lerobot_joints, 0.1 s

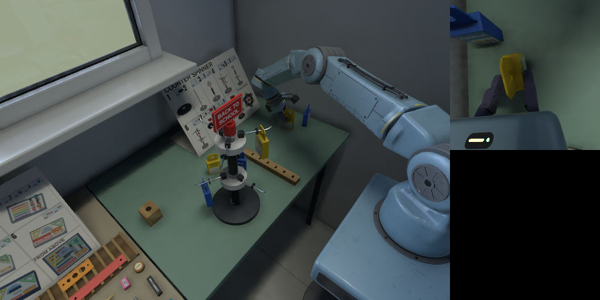R joints 30 82 15 47 -64 93 -56, 594 -315 49, -46 -18 -87, -35 94 0, 37. Torso joints 574. Base. Camera 126 475 738, 54 -49 -69, -73 -68 -8
{"j1.pos": 29.7, "j2.pos": 82.1, "j3.pos": 15.1, "j4.pos": 47.2, "j5.pos": -64.4, "j6.pos": 93.0, "j7.pos": -56.4, "grip.pos": 52, "t1.pos": 574.2, "forward.pos": 0.0, "left.pos": 0.0, "turn_left.pos": 0.0}

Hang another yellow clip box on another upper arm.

{"j1.pos": 29.7, "j2.pos": 82.1, "j3.pos": 15.1, "j4.pos": 47.2, "j5.pos": -64.4, "j6.pos": 92.9, "j7.pos": -56.4, "grip.pos": 0, "t1.pos": 574.2, "forward.pos": 0.0, "left.pos": 0.1, "turn_left.pos": 0.0}
